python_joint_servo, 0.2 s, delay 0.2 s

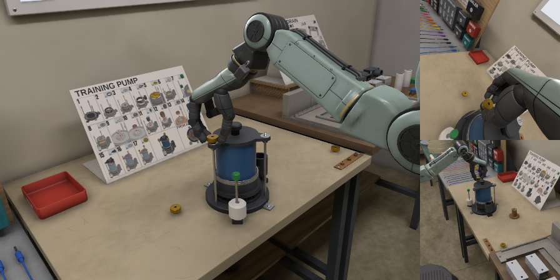R joints -7 -1 119 13 -83 -20, 527 116 203, 0 0 -100, 88 48 0, 25, tips 18 33 148, 31 76 149, 6 77 149, -13 51 68. Torso joints 820. Base. Camera -97 508 516, 78 -48 -40, -54 -84 -6
arm.servo_j([-0.115, -0.017, 2.072, 0.228, -1.446, -0.344])
arm.gripper.move(0.025)
arm.move_thumb(0.018, 0.033, 0.148)
arm.move_index(0.031, 0.076, 0.149)
arm.move_middle(0.006, 0.077, 0.149)
arm.move_ring(-0.013, 0.051, 0.068)
torso.move(0.820)
base.move(0.000, 0.000, 0.000)

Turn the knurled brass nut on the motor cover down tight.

arm.servo_j([0.006, 0.119, 1.908, 0.574, -1.683, -0.945])
arm.gripper.move(0.026)
arm.move_thumb(0.019, 0.033, 0.148)
arm.move_index(0.031, 0.077, 0.149)
arm.move_middle(0.008, 0.078, 0.149)
arm.move_ring(-0.013, 0.048, 0.076)
